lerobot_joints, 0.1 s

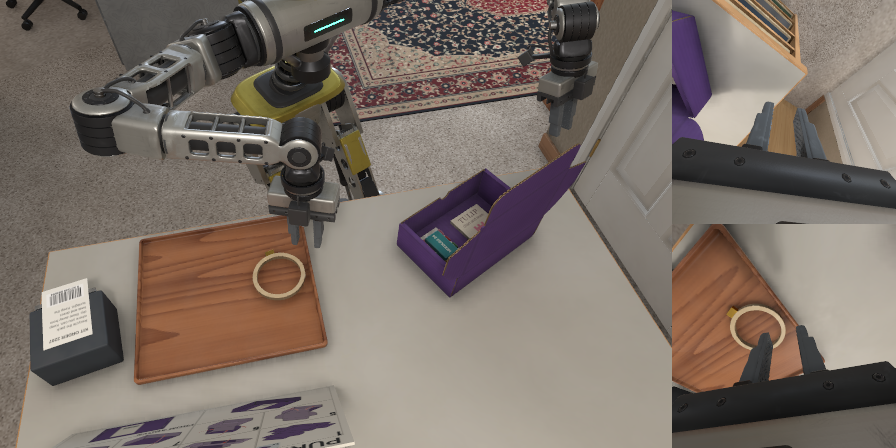R joints 115 60 -112 115 -86 85 -80, 413 -274 102, 9 -9 -99, 73 68 1, 30. L joints 120 53 -119 96 -82 72 -140, 515 284 133, 26 -1 -96, 1 100 0, 26. Torso joints 335. Base. Camera 858 -523 822, -49 35 -80, 59 80 -2
{"right_j1.pos": 115.1, "right_j2.pos": 59.9, "right_j3.pos": -112.4, "right_j4.pos": 115.1, "right_j5.pos": -86.3, "right_j6.pos": 85.3, "right_j7.pos": -80.0, "right_grip.pos": 27, "left_j1.pos": 120.4, "left_j2.pos": 52.6, "left_j3.pos": -119.3, "left_j4.pos": 96.4, "left_j5.pos": -82.2, "left_j6.pos": 71.8, "left_j7.pos": -140.4, "left_grip.pos": 23, "t1.pos": 335.3, "forward.pos": 0.0, "left.pos": 0.0, "turn_left.pos": 0.0}

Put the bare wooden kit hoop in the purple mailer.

{"right_j1.pos": 116.7, "right_j2.pos": 72.0, "right_j3.pos": -112.5, "right_j4.pos": 119.7, "right_j5.pos": -89.2, "right_j6.pos": 87.6, "right_j7.pos": -95.6, "right_grip.pos": 27, "left_j1.pos": 120.4, "left_j2.pos": 52.6, "left_j3.pos": -119.3, "left_j4.pos": 96.4, "left_j5.pos": -82.2, "left_j6.pos": 71.8, "left_j7.pos": -140.3, "left_grip.pos": 23, "t1.pos": 335.3, "forward.pos": -0.1, "left.pos": 0.0, "turn_left.pos": 0.0}
